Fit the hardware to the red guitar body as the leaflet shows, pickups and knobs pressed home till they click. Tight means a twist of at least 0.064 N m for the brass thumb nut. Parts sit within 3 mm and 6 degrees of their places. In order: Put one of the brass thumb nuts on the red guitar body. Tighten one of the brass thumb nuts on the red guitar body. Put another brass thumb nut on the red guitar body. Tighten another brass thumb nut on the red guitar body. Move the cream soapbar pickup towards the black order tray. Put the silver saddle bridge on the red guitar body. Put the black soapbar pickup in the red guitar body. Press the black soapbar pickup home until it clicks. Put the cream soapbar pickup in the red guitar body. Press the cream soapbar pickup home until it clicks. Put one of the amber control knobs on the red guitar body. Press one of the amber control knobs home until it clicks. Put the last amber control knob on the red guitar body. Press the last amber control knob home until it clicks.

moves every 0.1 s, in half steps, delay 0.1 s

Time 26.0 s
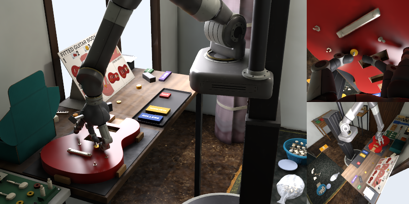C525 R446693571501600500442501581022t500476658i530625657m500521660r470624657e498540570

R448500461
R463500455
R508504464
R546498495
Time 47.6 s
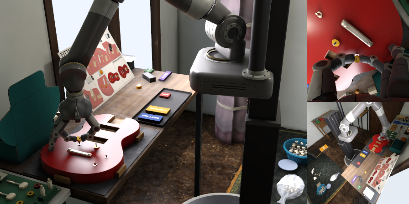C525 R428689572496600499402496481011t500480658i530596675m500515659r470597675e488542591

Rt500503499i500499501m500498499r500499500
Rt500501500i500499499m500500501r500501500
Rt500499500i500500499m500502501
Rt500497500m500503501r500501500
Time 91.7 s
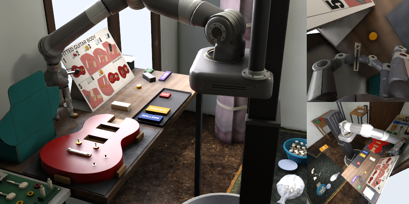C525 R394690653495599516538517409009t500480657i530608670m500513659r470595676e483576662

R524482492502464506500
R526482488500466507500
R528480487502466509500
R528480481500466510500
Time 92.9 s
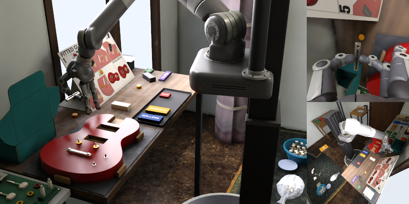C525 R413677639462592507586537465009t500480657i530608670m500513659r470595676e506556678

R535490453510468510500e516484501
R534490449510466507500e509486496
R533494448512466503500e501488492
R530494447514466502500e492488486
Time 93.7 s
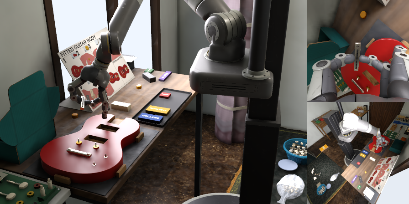C525 R427674616454589500587545520009t500480657i530608670m500513659r470595676e507550674

R517502442513466490500e472492463
R515502441512466489500e472494463
R514502442510468487500e471498462
R511502444509470486500e470504467
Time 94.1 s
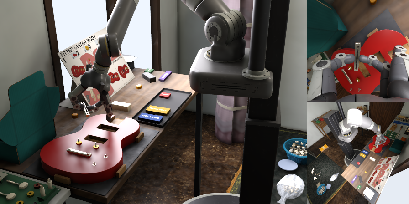C525 R431675603461592498582536545009t500480657i530608670m500513659r470595676e501547666

R509502446509468486500e470512473
R510504447510468483500e468518474
R509504448508470481500e466524475
R506504448507470482500e466528478
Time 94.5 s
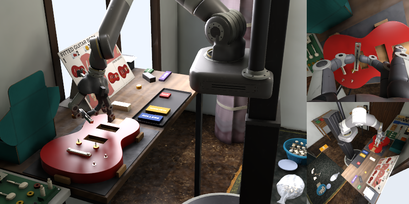C525 R433675591472596497571522566009t500480657i530608670m500513659r470595676e494549659

R506506448504468482500
R505506451503468480500
R505508454503470480500
R505512456502474483500
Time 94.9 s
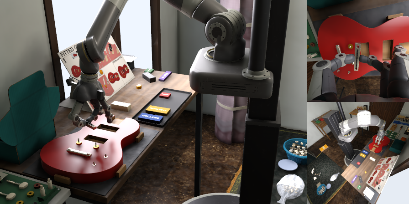C525 R435677579487599497555510583009t500480657i530608670m500513659r470595676e487556654

R504520462502478486500
R504526472502482489500
R502528486500490493500e481536492
R500526497e490528500
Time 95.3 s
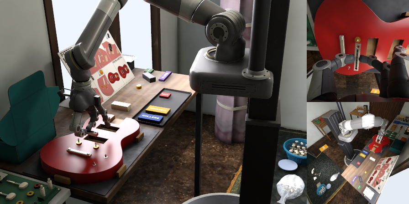C525 R436681571499600497541503591009t500480657i530608670m500513659r470595676e480565648

R500520500e494516499
R500512500e497508500
hold
hold
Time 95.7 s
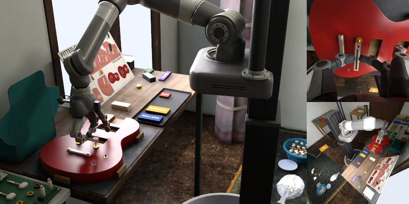C525 R436686570500600497540503592009t500480657i530608670m500513659r470595676e478569648

hold
hold
R498500501
R498502504
R495504506
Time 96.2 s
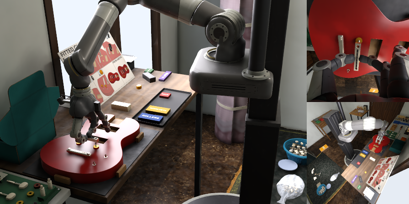C525 R436686570500600497540503592009t500480657i530608670m500513659r470595676e478569648

R495504506
R498504504
R500506500
R500508500
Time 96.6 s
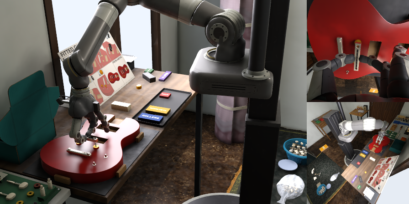C525 R435687572500600497540503592009t500480657i530608670m500513659r470595676e478570649

R500510500
R500510500
R500512500
R500512500
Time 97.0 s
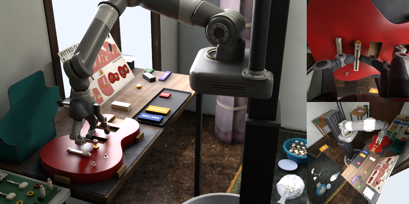C525 R435689572500600497540503592009t500480657i530608670m500512659r470595676e478571648

R500510500
R500512500
hold
R500500500500500500500
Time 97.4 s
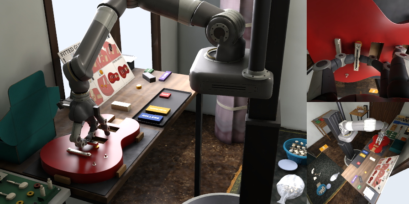C525 R435691571501600498540502592009t500480657i530608670m500513659r470597675e477572647

R501498502
hold
hold
hold
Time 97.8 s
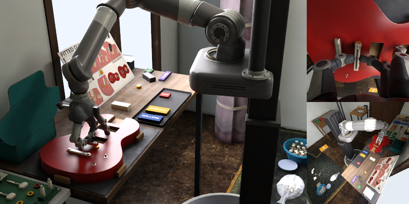C525 R435691571502600498540501592009t500480657i530608670m500513659r470596676e477572647

hold
hold
R500502503497500502500t500503499m500496499
Rt500499500m500500501r500501500
Rt500498500m500501500r500499500
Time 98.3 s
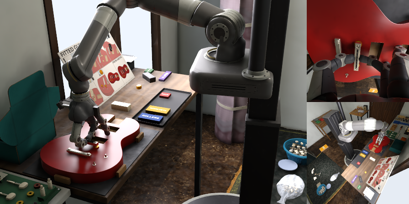C525 R435691571501600498540502592009t500480658i530608670m500513660r470596676e477572647

Rt500497500m500503499r500500499
Rt500496500m500504499r500499500
Rt500498500r500500501
Rr500499501
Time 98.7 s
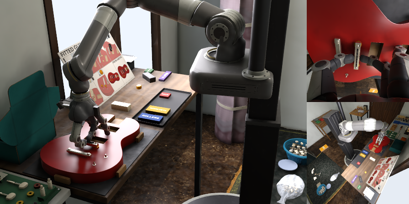C525 R435691571501600498540502592015t500477658i530608670m500516660r470596675e477572647

hold
hold
hold
R500494500
R500480500
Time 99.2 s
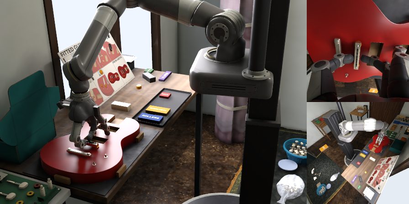C525 R435690571501600498540502592018t500476658i530608670m500518660r470596676e477572647

R500464500i500501499m500501500r500502499
R500450500i500508494m500502500r500515492
R500444500t500501500i500512490m500502500r500519489
R500448500m500502500r500518488e514472505
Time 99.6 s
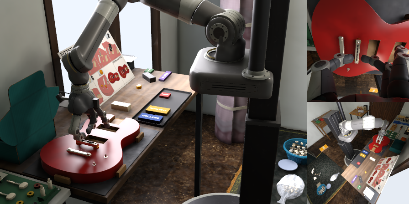C525 R435682571500600497540503592019t500476658i530612667m500519660r470604672e479567648

R500462500i500509492r500515489e511480504
Ri500507495r500511492e504494502
Rr500507494
hold
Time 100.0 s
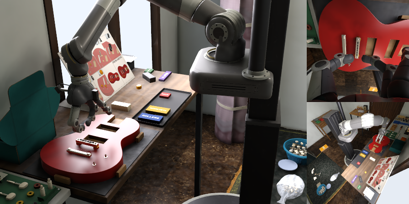C525 R435675572500600497540503592020t500477658i530624658m500520660r470623658e482562649

Rr500502498
Rt500497504m500504504
Rt500482515m500520515
Rt500456521m500545520r500505496
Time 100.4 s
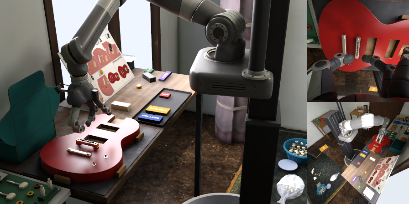C525 R435675572500600497540503592024t500475660i530624657m500523663r470622660e481562649

Rt500440515m500559513
Rt500451505m500544504r500502498
Rt500471498m500528497
Rt500485496
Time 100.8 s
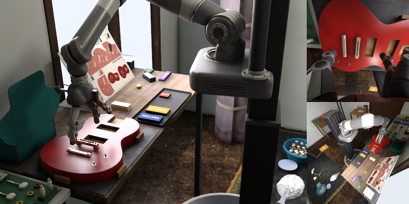C525 R435675571500600497540503592142t500418679i530624657m500582680r470625657e481562649

hold
Rt500497498m500501499
R504488512501502504500t500507499m500491500
R510472530501504512500t500510499m500488500
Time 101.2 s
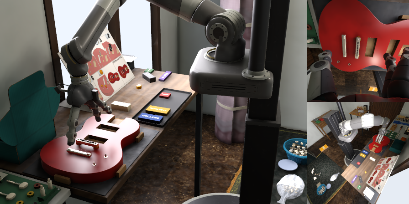C525 R435675572500600497540503592152t500409676i530624657m500589678r470625657e481562649

R519470556502506519500t500511500m500489500
R526482578501508524500t500510499m500490499e566446558
R530494593500510527500t500508500m500489500e574450562
R534500597500512527500t500506500m500489500e578454557
